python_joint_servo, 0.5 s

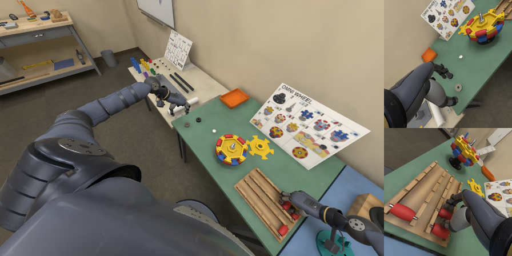R joints 24 74 -68 100 107 -26 -66, 370 -328 834, 0 0 -100, 46 89 0, 29, tips 15 25 125, 24 69 126, 6 69 125, -10 40 66, -22 39 59. L joints 27 61 -32 96 84 -58 -32, 518 329 978, 0 -1 -100, -68 73 -1, 61, tips 15 -9 125, 24 -85 126, 6 -85 126, -10 -40 66, -21 -39 59. Torso joints 819. Base. Camera 115 34 1521, 51 28 -81, 47 -88 0
right.servo_j([0.423, 1.298, -1.190, 1.749, 1.864, -0.460, -1.155])
right.gripper.move(0.029)
right.move_thumb(0.015, 0.025, 0.125)
right.move_index(0.024, 0.069, 0.126)
right.move_middle(0.006, 0.069, 0.125)
right.move_ring(-0.010, 0.040, 0.066)
right.move_little(-0.022, 0.039, 0.059)
left.servo_j([0.465, 1.067, -0.557, 1.678, 1.458, -1.013, -0.561])
left.gripper.move(0.061)
left.move_thumb(0.015, -0.009, 0.125)
left.move_index(0.024, -0.085, 0.126)
left.move_middle(0.006, -0.085, 0.126)
left.move_ring(-0.010, -0.040, 0.066)
left.move_little(-0.021, -0.039, 0.059)
torso.move(0.819)
base.move(0.000, 0.000, 0.000)

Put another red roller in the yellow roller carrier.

right.servo_j([0.421, 1.291, -1.190, 1.741, 1.861, -0.457, -1.158])
right.gripper.move(0.005)
right.move_thumb(0.016, 0.043, 0.120)
right.move_index(0.023, 0.059, 0.124)
right.move_middle(0.006, 0.059, 0.123)
right.move_ring(-0.010, 0.040, 0.063)
right.move_little(-0.021, 0.040, 0.056)
left.servo_j([0.465, 1.067, -0.557, 1.677, 1.459, -1.013, -0.562])
left.move_little(-0.021, -0.040, 0.059)
